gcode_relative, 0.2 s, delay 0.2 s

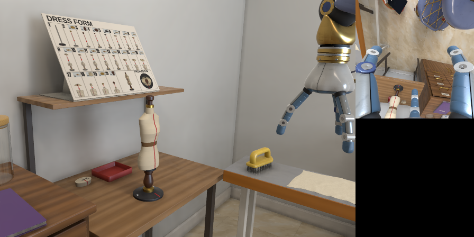R 417 -97 341, 0 0 -100, 0 100 0, 142, tips 0 -82 147, 71 41 147, -71 41 147. Base. Camera 128 508 492, 78 -59 -21, -60 -80 4

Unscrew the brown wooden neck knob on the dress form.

G91 G1 X-0.1 Y0.0 Z6.8
